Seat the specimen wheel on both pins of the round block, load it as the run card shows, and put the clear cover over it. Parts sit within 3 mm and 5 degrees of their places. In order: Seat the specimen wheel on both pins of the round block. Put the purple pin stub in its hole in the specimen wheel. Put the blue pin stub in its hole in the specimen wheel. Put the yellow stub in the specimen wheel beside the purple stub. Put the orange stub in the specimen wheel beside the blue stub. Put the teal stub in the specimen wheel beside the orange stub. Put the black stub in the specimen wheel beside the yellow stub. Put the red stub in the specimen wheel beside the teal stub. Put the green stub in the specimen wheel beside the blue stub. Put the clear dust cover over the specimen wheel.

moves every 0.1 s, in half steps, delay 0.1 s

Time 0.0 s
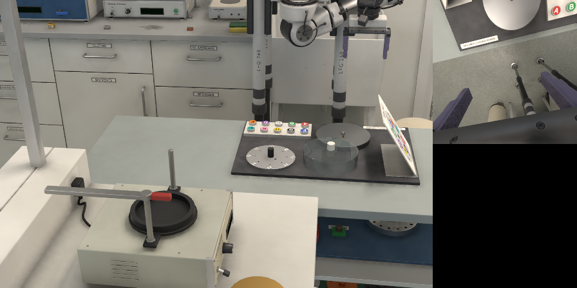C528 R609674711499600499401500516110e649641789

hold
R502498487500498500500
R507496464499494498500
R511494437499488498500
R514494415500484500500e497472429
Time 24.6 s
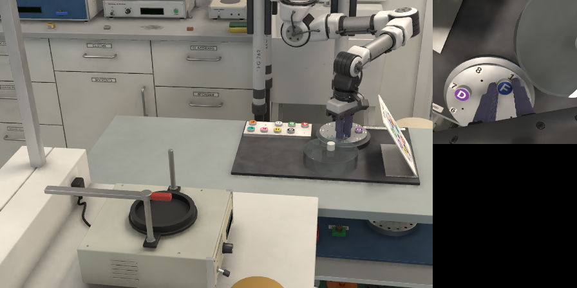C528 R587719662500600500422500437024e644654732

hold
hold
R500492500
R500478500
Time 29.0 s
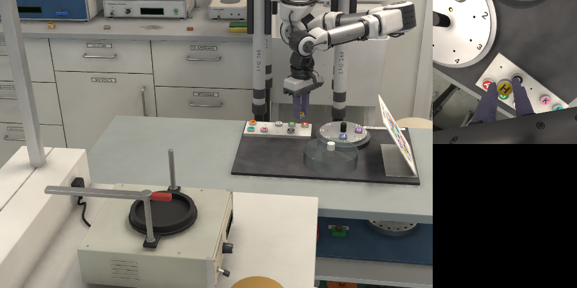C528 R562710683499600500425499434023e641648729

R604500490501498497500
R602500491
R601500492500498500500
R599502492
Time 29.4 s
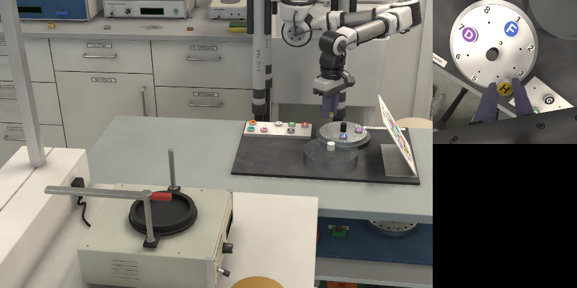C528 R582710681500600500426500433023e647650741

R590506493
R561518494
R532524496
R512518498
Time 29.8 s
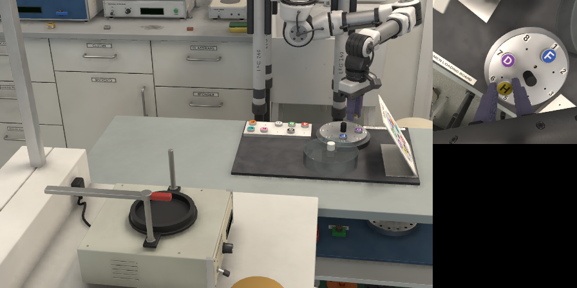C528 R598713679500600500426500432023e651654753

hold
hold
hold
R497506503
R496512506
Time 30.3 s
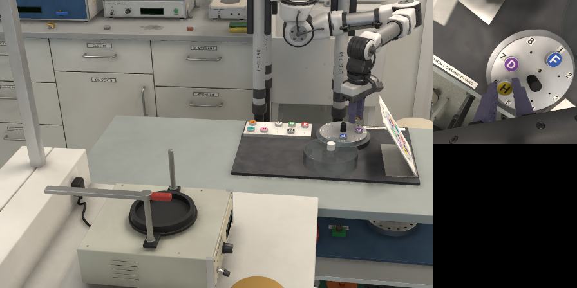C528 R599714679500600500426500432023e651654754

R497514505
R499512503
R501512502
R500512500
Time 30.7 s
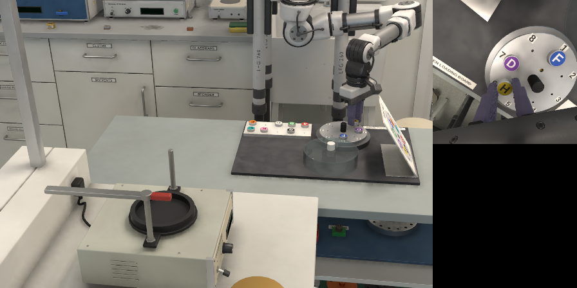C528 R598716680500600500426500432023e652656754

R500514500
R500512500
R500508500
hold
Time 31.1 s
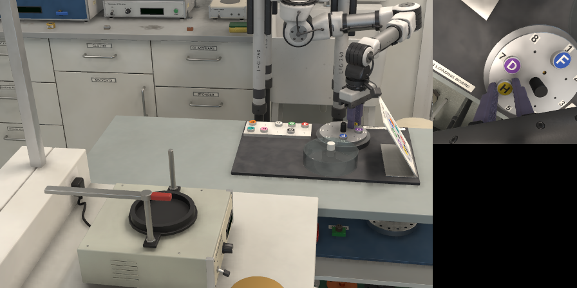C528 R598719680500600500426500432023e652657754

hold
R500500500500500500510
R500500500500500500508
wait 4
R500498500
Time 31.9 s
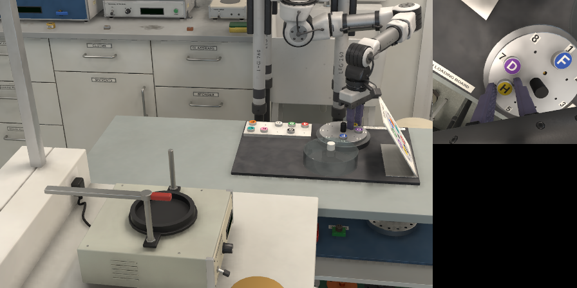C528 R598719680500600500426500432032e652657754

R500486500
R498468501
R484448503500498500500
R465440508
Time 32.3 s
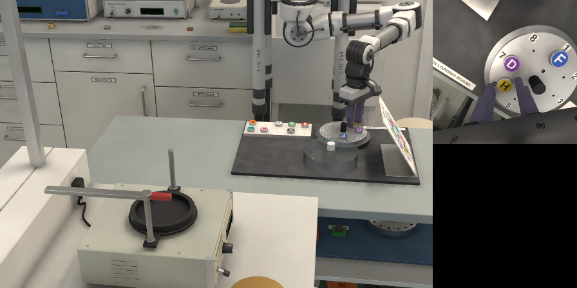C528 R598714680500600500426500432031e651653754

R435456515
R410480522
R398496523500498500500
R396500524
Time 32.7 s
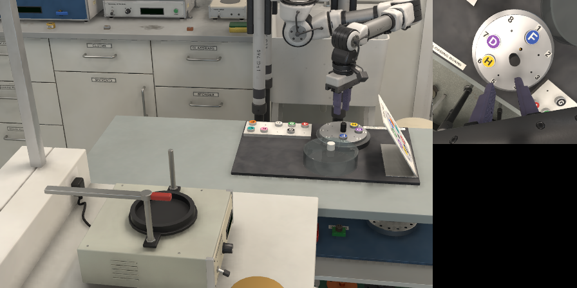C528 R582707684500600500427500432031e648648745

R395500527500498500500
R397500526
R396500524
R396500524501498502500
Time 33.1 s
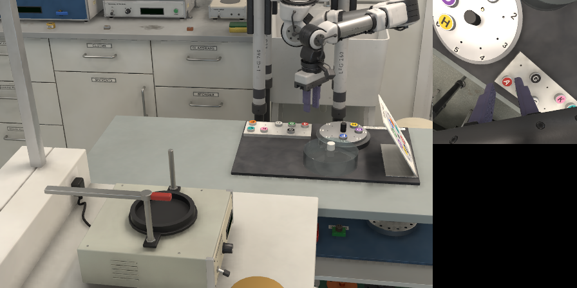C528 R560707690501600500428500431031e639644729

R396500524
R396502524500498500500
R396504524
R400510523
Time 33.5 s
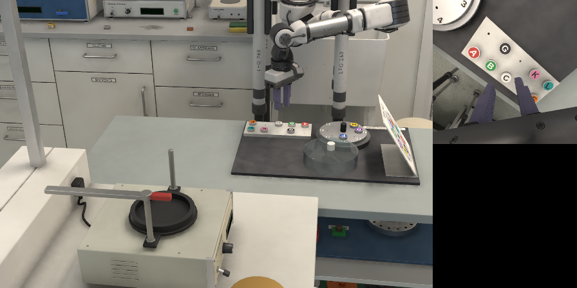C528 R537707695501600500429501430031e623639711

R416532520501498502500
R435552515
R463556510
R485544505
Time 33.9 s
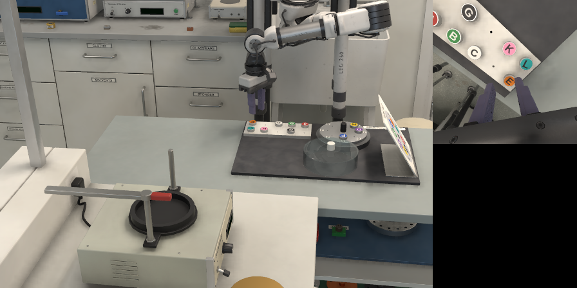C528 R521715699501600500430501429031e609641699

R498524501
R500508500
hold
hold
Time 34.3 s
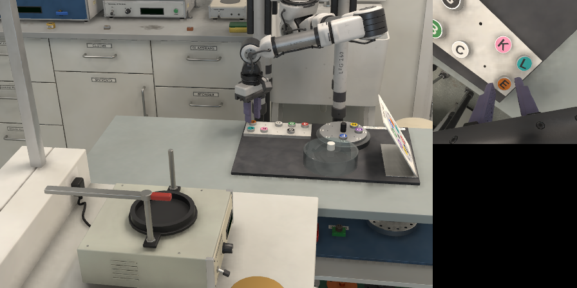C528 R520720700500600500430500429031e608643698

R501508502
R501518502
R501520502
R499516503
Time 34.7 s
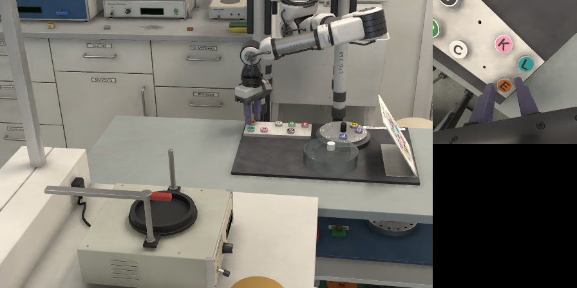C528 R520723700500600500430500429031e608644698

R498510501
R500504500
hold
R500500500500500500469
hold
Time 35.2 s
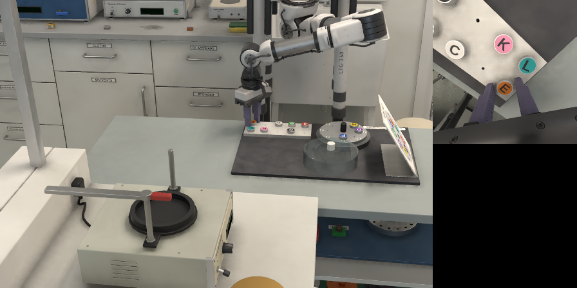C528 R520724700500600500430500429031e608645697

hold
hold
hold
hold
R500480500
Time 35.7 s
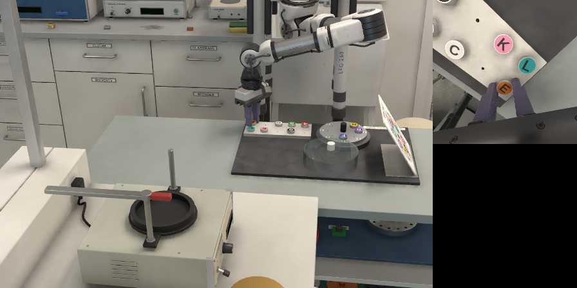C528 R520724700500600500430500429024e608645697

R504460499
R523450488
R546452474
R569468460
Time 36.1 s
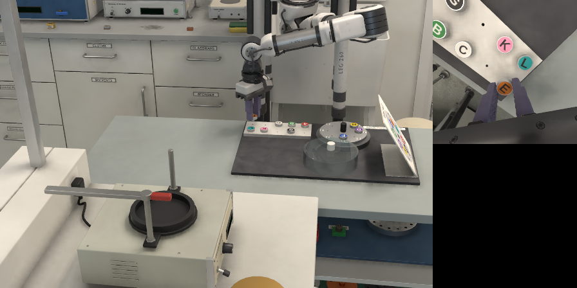C528 R523716698500600500430500429024e614641703

R587488450500498500500
R594500447
R596502447
R596500447
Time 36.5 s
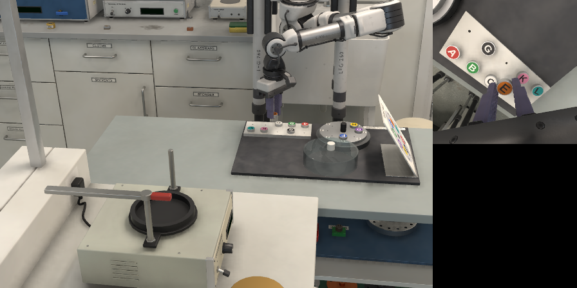C528 R539713689499600500430500428024e626642712

R596500447499498498500
R594500447
R594500447
R592500448500498500500
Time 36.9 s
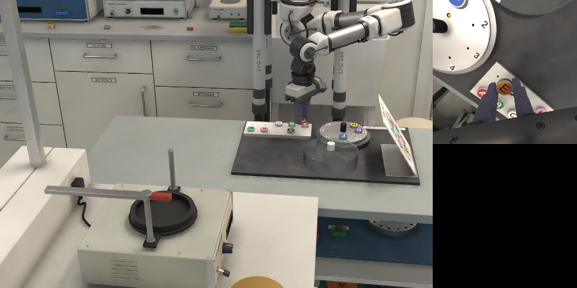C528 R562713676500600500431500428024e639646727

R585502451
R565504461
R544506475
R523506488
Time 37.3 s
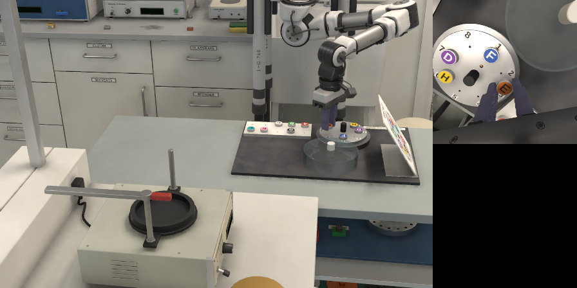C528 R577713667499600500431500427024e642648731

hold
hold
hold
hold
R495504504
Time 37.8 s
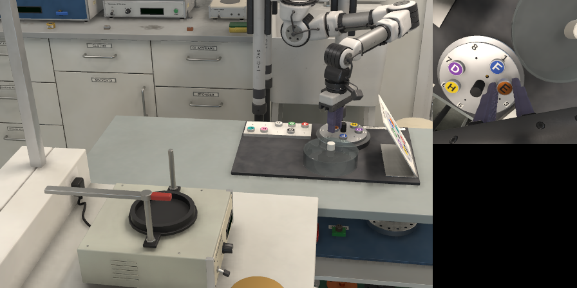C528 R580714666500600500431500427024e642649732

R490510508
R492512507
R495512504
R498512501
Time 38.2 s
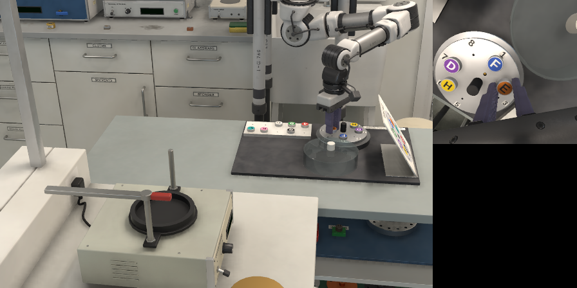C528 R579716667500600500431500427024e642650731

R500512500
R500512500
R500512500
R500508500
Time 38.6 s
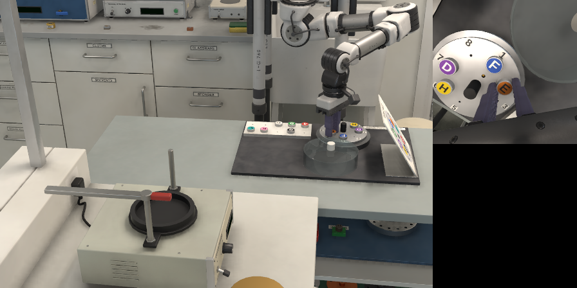C528 R579718667500600500431500427024e642651731

hold
hold
R500500500500500500510
R500500500500500500508
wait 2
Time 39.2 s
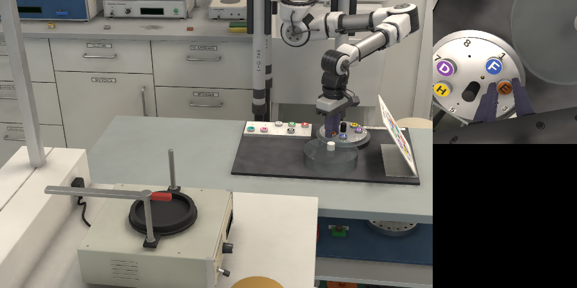C528 R579719667500600500431500427024e642651731

hold
hold
R500498500
R500484500
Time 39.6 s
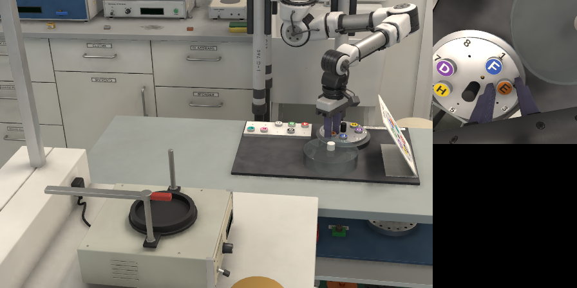C528 R579719667500600500431500427032e642651731

R494472502
R468474511500496500500
R439482520500490500500
R418492527500488500500
